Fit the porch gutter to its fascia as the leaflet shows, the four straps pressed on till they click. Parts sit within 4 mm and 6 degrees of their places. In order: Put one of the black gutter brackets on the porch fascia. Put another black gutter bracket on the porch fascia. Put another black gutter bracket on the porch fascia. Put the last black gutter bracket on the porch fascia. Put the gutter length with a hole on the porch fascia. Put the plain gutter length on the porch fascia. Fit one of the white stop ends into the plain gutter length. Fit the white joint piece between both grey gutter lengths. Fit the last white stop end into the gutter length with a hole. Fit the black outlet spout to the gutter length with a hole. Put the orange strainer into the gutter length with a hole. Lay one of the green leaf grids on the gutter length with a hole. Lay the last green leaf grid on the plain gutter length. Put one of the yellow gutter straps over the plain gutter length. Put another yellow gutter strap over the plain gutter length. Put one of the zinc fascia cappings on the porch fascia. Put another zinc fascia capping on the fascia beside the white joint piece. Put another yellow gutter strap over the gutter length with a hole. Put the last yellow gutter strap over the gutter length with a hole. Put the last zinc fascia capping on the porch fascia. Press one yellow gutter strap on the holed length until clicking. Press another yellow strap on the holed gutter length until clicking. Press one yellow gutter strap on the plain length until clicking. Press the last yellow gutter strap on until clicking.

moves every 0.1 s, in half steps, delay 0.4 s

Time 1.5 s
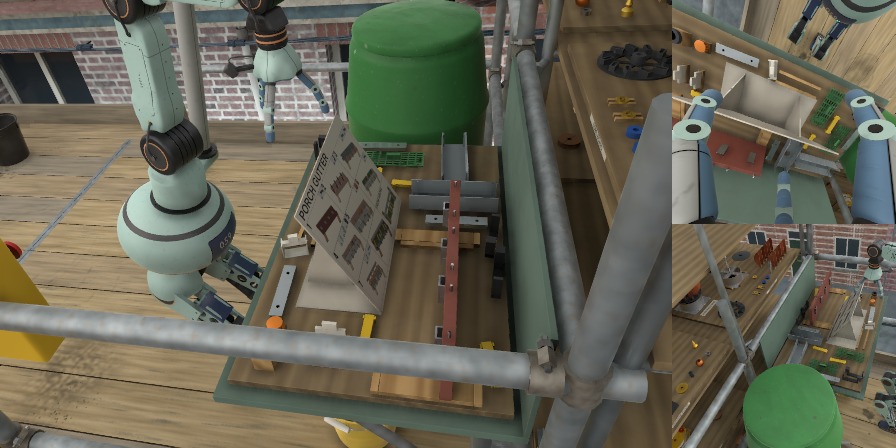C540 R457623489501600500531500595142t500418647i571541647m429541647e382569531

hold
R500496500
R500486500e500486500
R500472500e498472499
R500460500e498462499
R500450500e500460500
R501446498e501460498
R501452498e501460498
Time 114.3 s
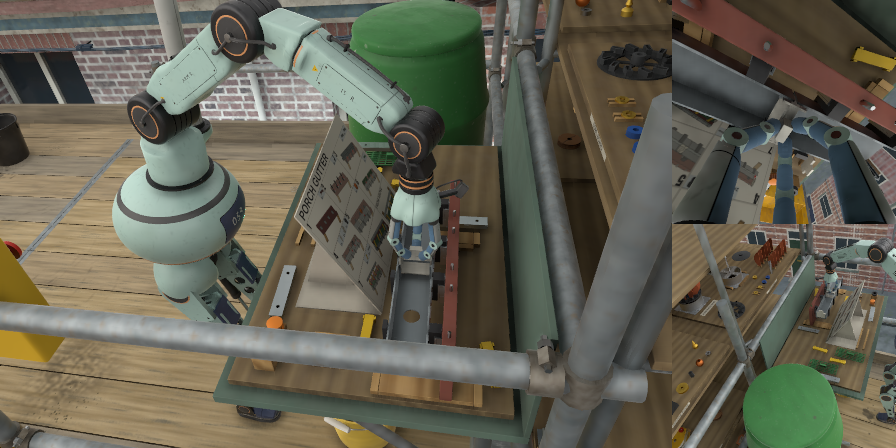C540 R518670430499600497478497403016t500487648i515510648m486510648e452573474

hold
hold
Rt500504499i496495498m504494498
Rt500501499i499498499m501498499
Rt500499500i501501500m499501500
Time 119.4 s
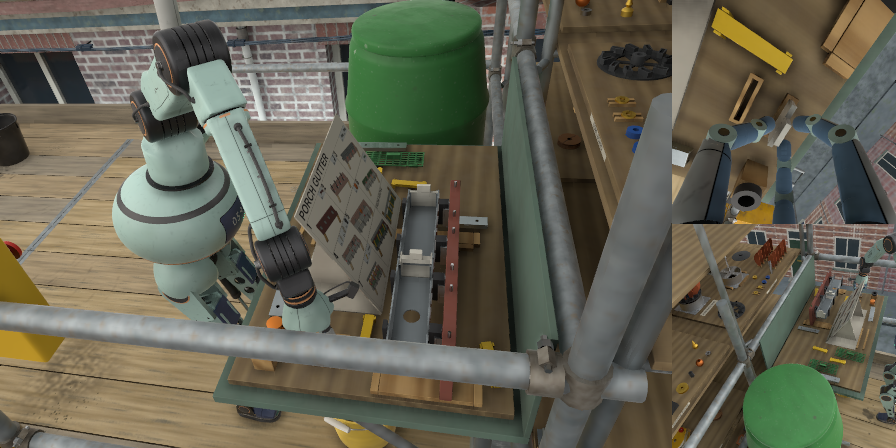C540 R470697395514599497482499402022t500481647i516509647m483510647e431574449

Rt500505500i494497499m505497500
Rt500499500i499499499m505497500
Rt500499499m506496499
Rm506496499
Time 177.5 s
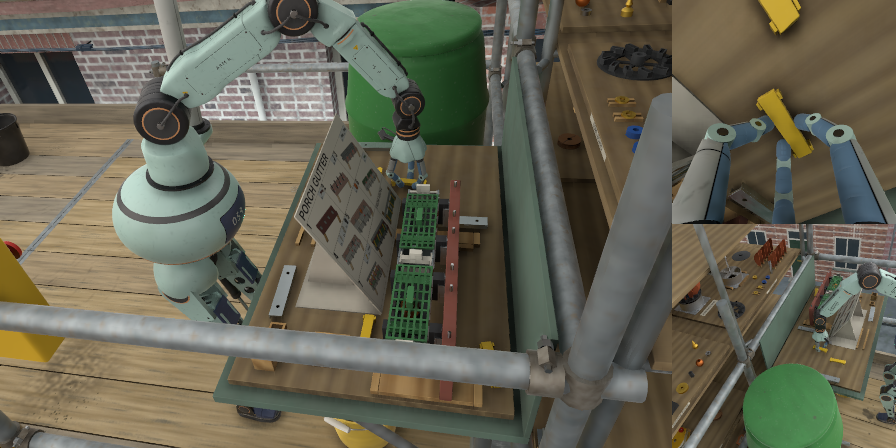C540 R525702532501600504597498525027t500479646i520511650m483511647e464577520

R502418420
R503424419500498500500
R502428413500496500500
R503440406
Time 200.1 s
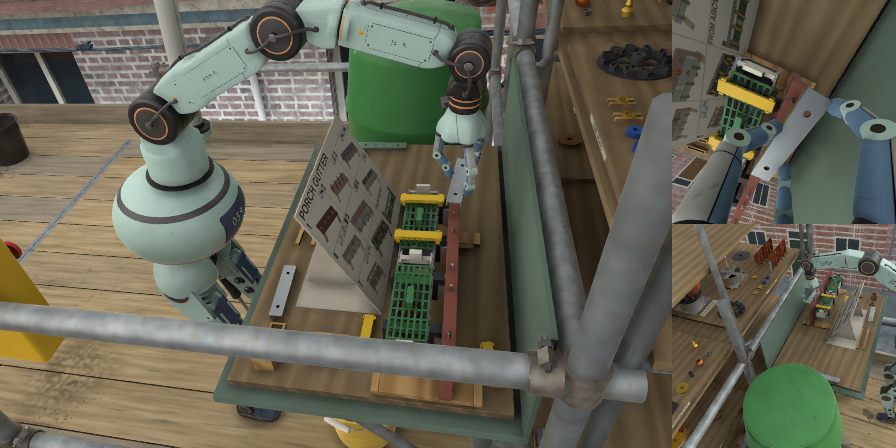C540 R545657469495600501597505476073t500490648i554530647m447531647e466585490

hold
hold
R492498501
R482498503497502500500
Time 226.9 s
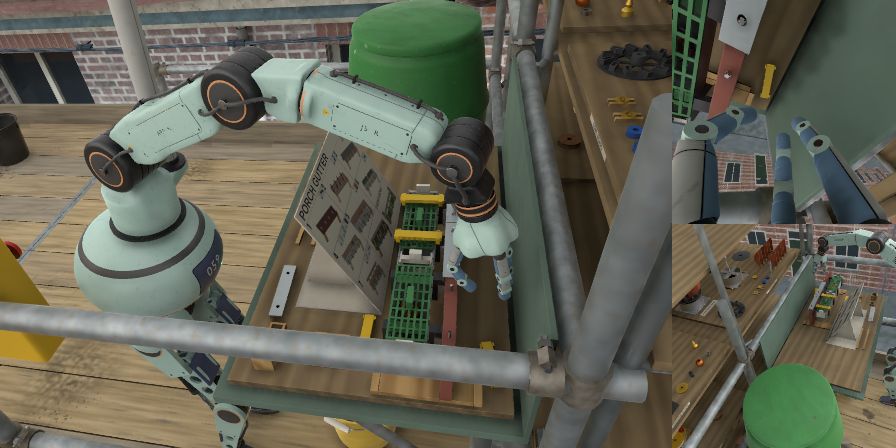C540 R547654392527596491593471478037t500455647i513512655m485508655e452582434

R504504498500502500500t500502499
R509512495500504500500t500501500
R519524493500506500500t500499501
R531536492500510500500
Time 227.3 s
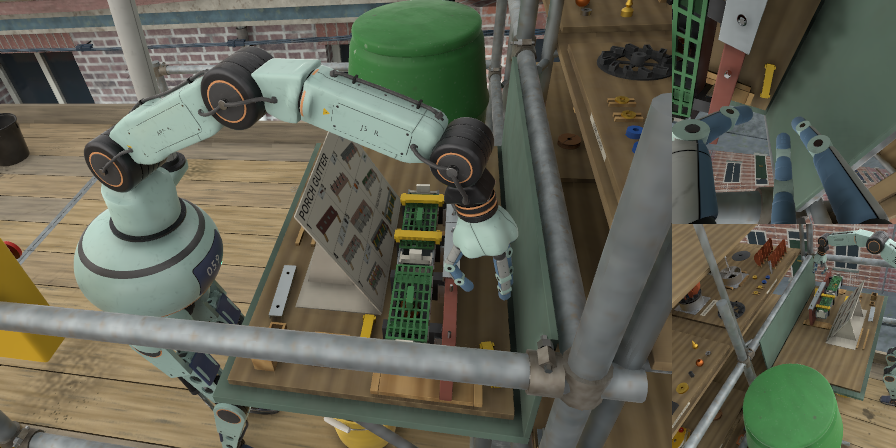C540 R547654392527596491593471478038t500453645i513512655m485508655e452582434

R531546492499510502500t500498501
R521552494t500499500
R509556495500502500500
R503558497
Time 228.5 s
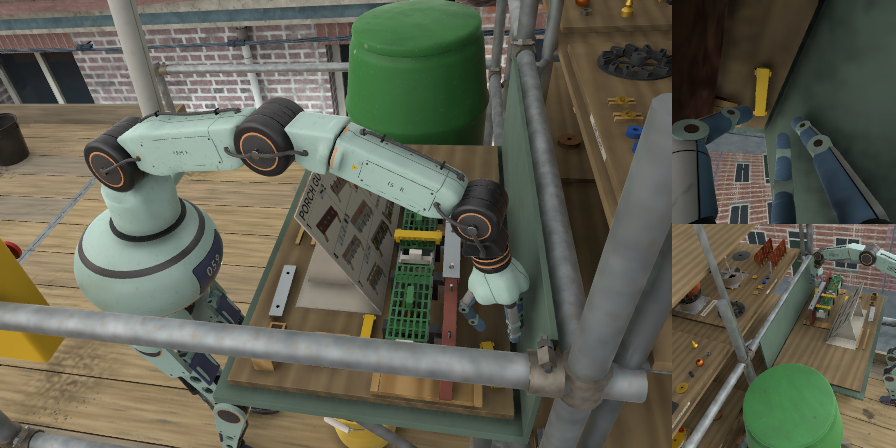C540 R554683390526596489592472471039t500452645i513512655m485508655e461604432

R499538502
R500530500
R500520500
hold
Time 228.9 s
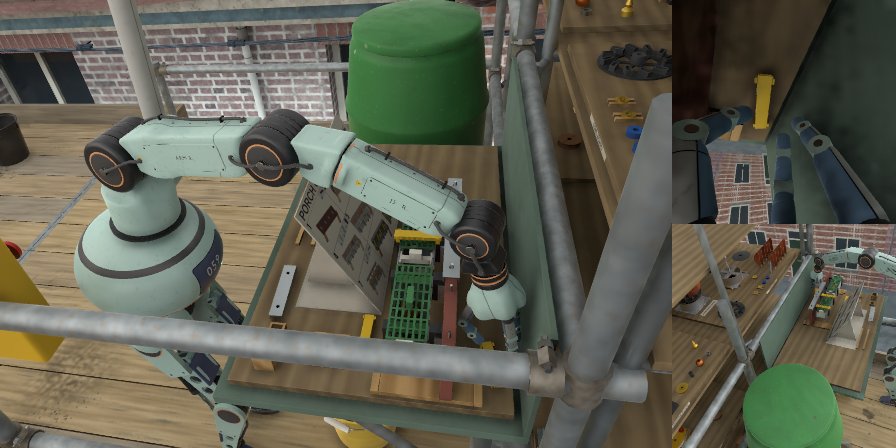C540 R554692390526596489592472471039t500452645i513512655m485508655e462609431

hold
hold
R501506498500496500500t500501500
R501512498500492500500
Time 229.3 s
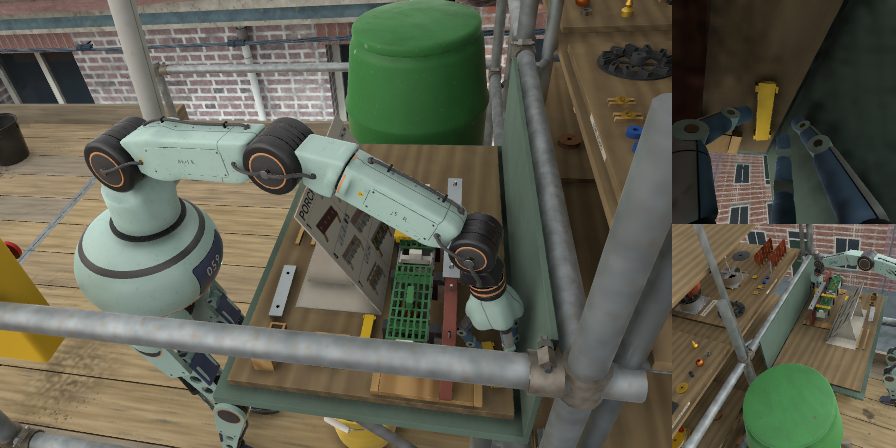C540 R554697390526596489592472471039t500452645i513512655m485508655e462612431

R501522498500490500500
R501528498501490498500
R501526498
R501518498500498500500
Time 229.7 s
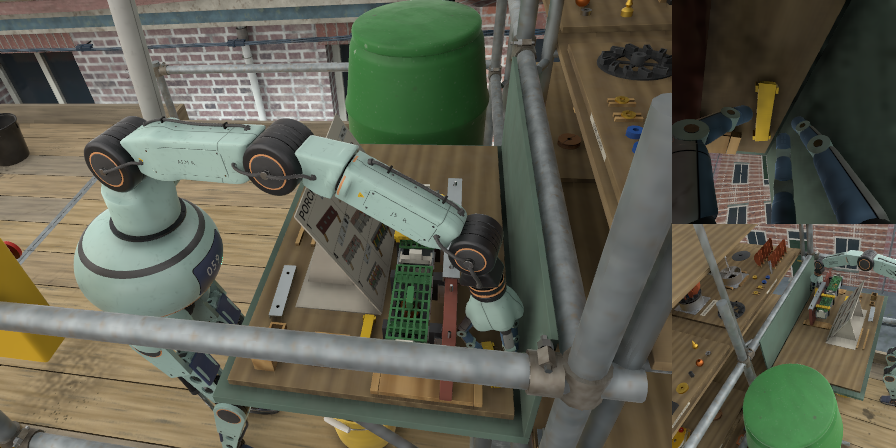C540 R554698390526596489592472474038t500453645i513512655m485508655e462613431

hold
R502504501
hold
hold
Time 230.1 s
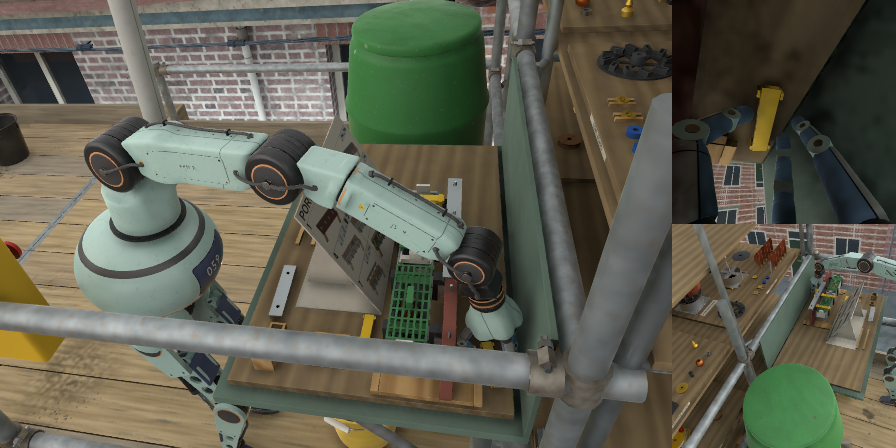C540 R555703390527596491593472478038t500453645i513512655m485508655e462618430

R500500500t500506499
Rt500508499
hold
Rt500504500
hold
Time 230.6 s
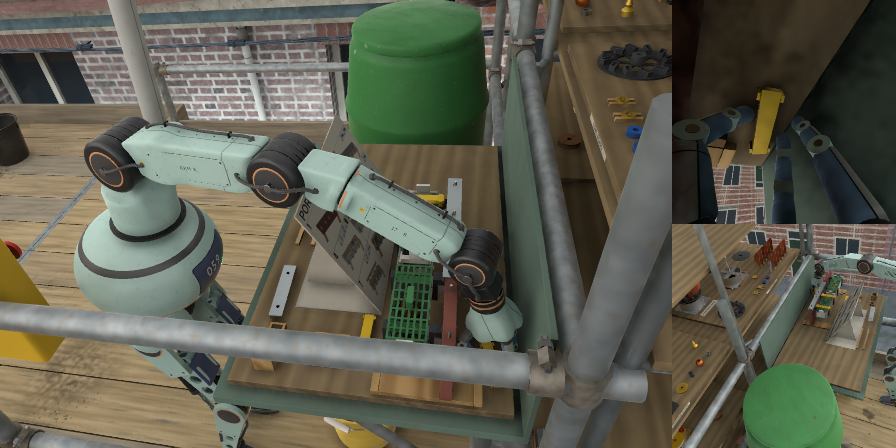C540 R555704390527596491594472478038t500453645i513512655m485508655e463618430

hold
hold
hold
hold
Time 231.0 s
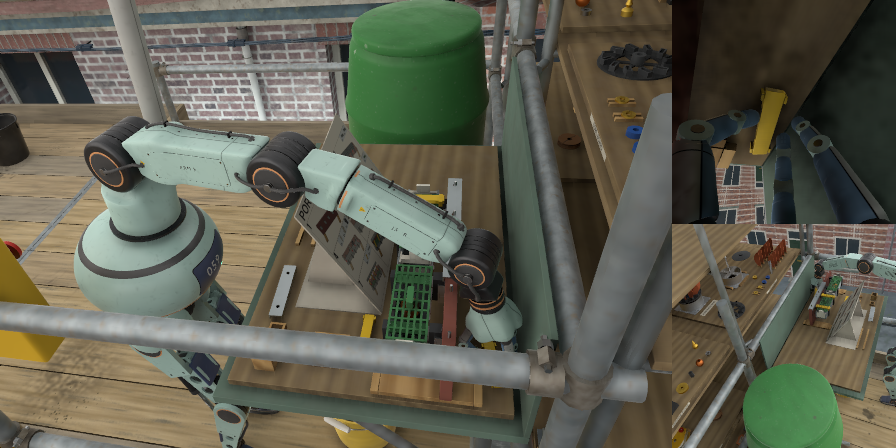C540 R555704390527596491594472478033t500461644i513512655m485508655e463618430

Rt500505501
hold
Rt500505500
Rt500506500
Rt500507499
Rt500507499
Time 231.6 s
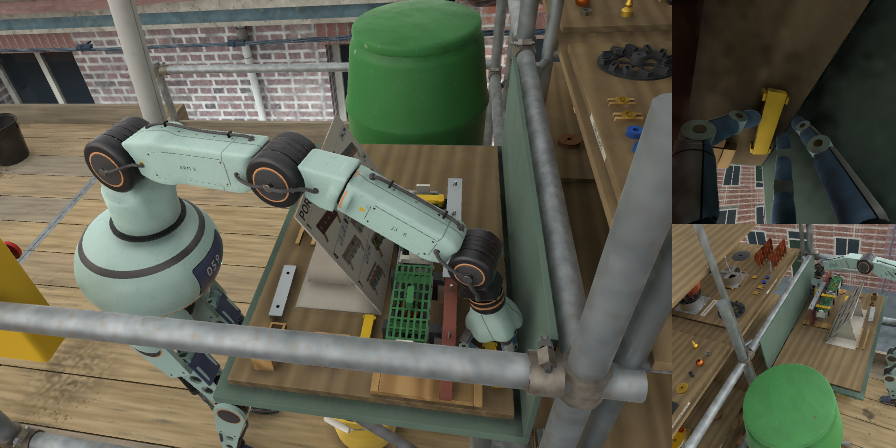C540 R555704390527596491593472478031t500464645i513512655m485508655e463618430

Rt500507499
Rt500506499
Rt500505500
Rt500504501
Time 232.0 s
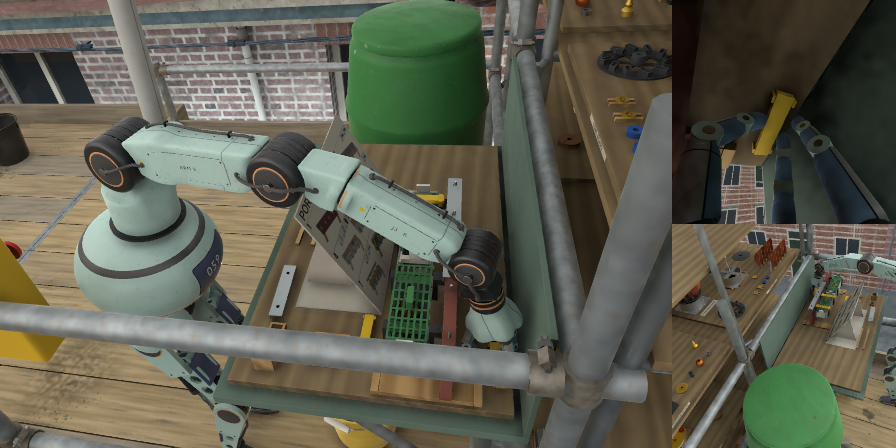C540 R555704390527596491593472478026t500471645i513512655m485508655e463618430

Rt500502502
Rt500502502
R500502500t500499502m501499500
R500508500t500496502
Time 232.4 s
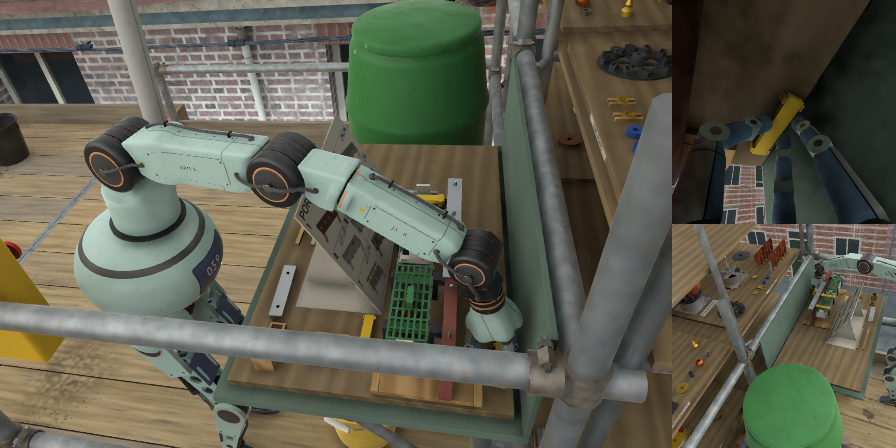C540 R555704390527596491593472478022t500478644i513512655m484508655e463618430

R500514500t500494501
Rt500497499
Rt500497499
R500504500
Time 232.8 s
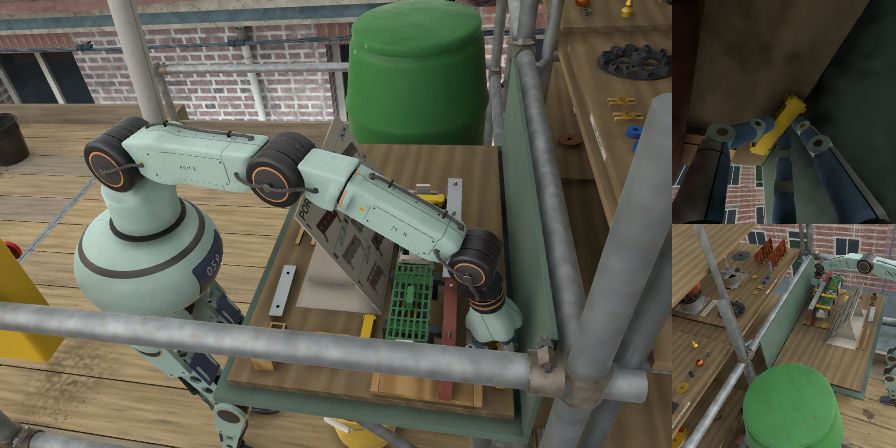C540 R555704390527596491593472478023t500478647i513512655m484509656e463618430

Rt500500499
Rt500503501
Rt500502502
Rt500501502
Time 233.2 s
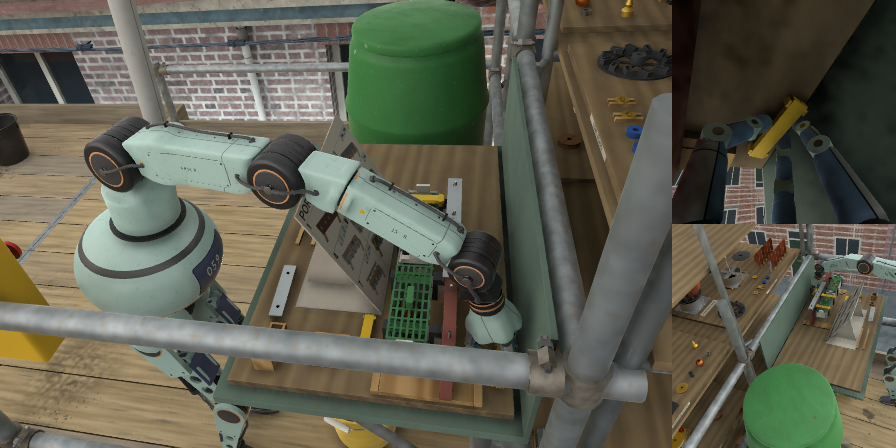C540 R555705390527596491594472478024t500475646i513512655m485508656e463619430

hold
hold
hold
hold
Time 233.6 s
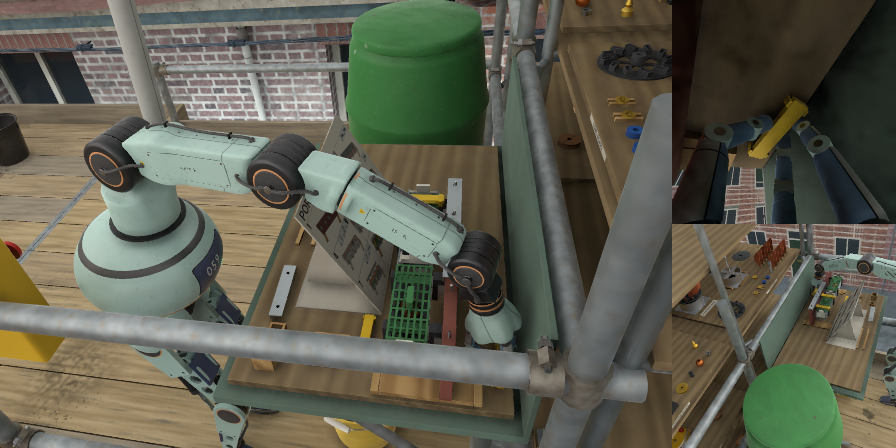C540 R554705390527596491594472478023t500477647i513512655m485509656e463619430

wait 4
R503502500
hold
hold
R500502500
hold
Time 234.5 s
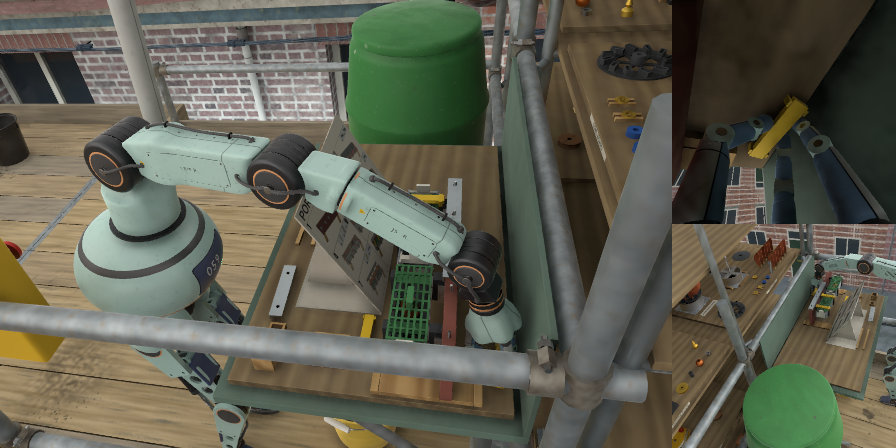C540 R555705390527596491594472478023t500477647i513512655m485509656e463619430

hold
Rt500502502
Rt500503501
Rt500502501
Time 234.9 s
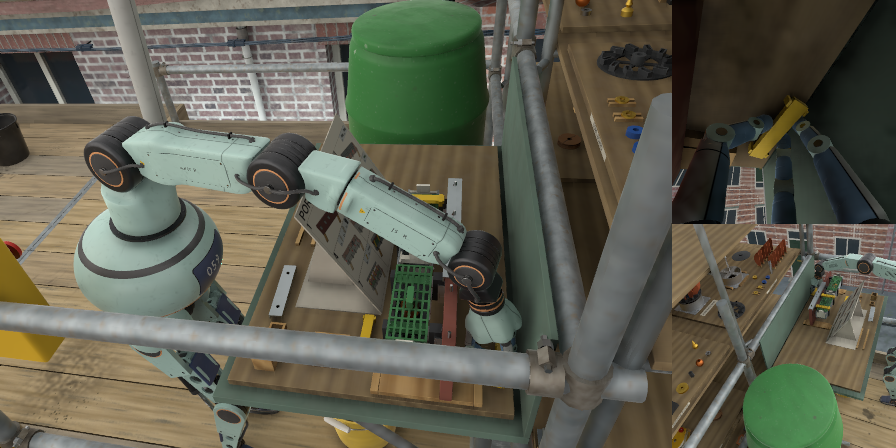C540 R554705390527596491594472478023t500477647i513513655m485509656e463619430

Rm501498500
hold
hold
hold
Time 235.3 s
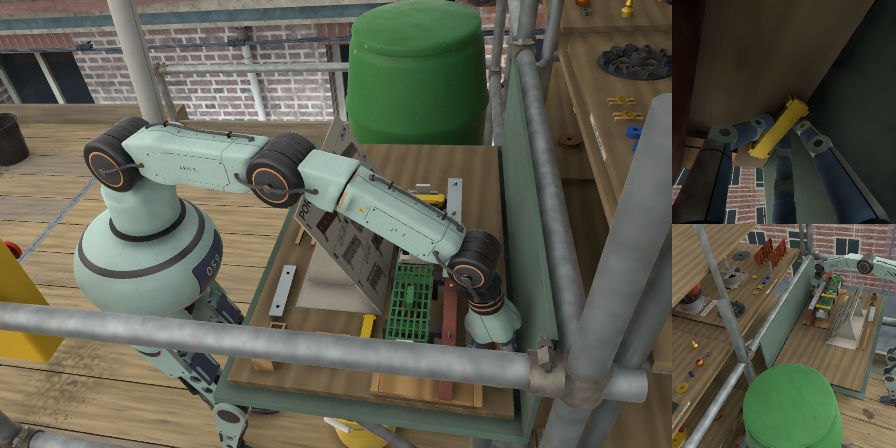C540 R554704390527596491594472478023t500478649i513513655m485509656e463619430

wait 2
R503496500
R503488500
R503482500
R501480498t500502500
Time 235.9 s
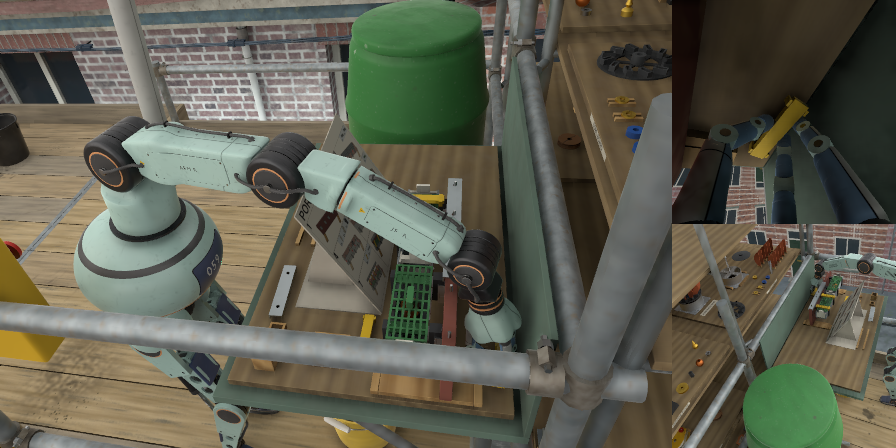C540 R554704390526596491594472478023t500478649i513513655m485509656e463619430

R500488500
hold
Rt500503500
hold
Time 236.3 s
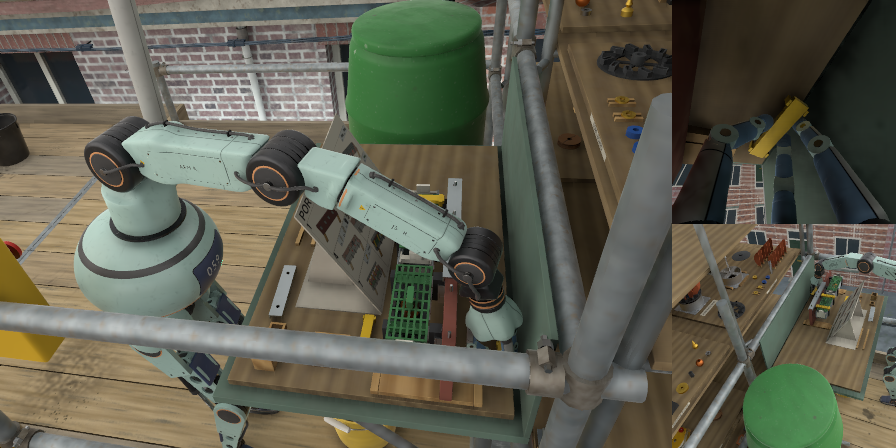C540 R555702390527596491593472478023t500477649i513513655m485509656e462616430

hold
R497494500500506500500
R497482500500514500500
R499464502498516499500
